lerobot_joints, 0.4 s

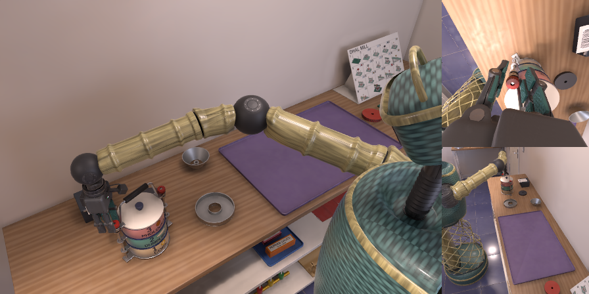R joints 104 -19 75 57 -68 -82 22, 717 421 211, -1 0 -100, 77 -64 0, 37. Torso joints 729. Base. Camera -46 583 1087, 59 -49 -65, -65 -76 -3
{"j1.pos": 103.5, "j2.pos": -18.6, "j3.pos": 75.1, "j4.pos": 56.8, "j5.pos": -68.2, "j6.pos": -81.7, "j7.pos": 21.6, "grip.pos": 33, "t1.pos": 729.0, "forward.pos": 0.0, "left.pos": 0.0, "turn_left.pos": 0.0}

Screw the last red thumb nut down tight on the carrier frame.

{"j1.pos": 99.9, "j2.pos": -17.5, "j3.pos": 81.5, "j4.pos": 59.0, "j5.pos": -75.7, "j6.pos": -85.1, "j7.pos": -21.3, "grip.pos": 33, "t1.pos": 728.5, "forward.pos": 0.0, "left.pos": 0.0, "turn_left.pos": 0.0}
